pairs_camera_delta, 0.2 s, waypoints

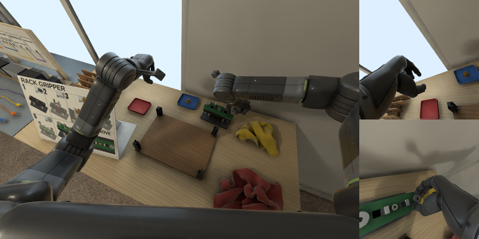R 249 -38 657, 0 56 83, 95 -25 17, 18, tips 16 30 124, 24 63 125, 6 63 125, -10 40 61, -21 40 55. L -111 -171 559, 8 23 97, -14 96 -22, 13, tips 15 -27 124, 15 -66 125, 6 -44 74, -10 -40 66, -21 -39 60. Base. Head 2 55. Camera 624, 0 -56 -83

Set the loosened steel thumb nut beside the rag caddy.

R: position x=+1 y=-1 z=-1 rotation rx=-0.1 ry=-15.6 rz=-22.9 grip=-15 thumb thumb_x=+0 thumb_y=+12 thumb_z=-3 index index_x=-1 index_y=-5 index_z=-2 middle middle_x=+0 middle_y=-6 middle_z=-2 ring ring_x=+0 ring_y=+1 ring_z=-3 little little_x=+0 little_y=+0 little_z=-2 | L: position x=+1 y=+0 z=+0 rotation rx=+0.1 ry=-0.1 rz=+0.0 thumb thumb_x=+0 thumb_y=+0 thumb_z=+0 index index_x=+0 index_y=-1 index_z=+0 middle middle_x=+0 middle_y=+0 middle_z=-1 little little_x=+0 little_y=+0 little_z=+0 | base forward=+0 left=+0 turn_left=+0.0 | head pan=-0.2 tilt=-0.3
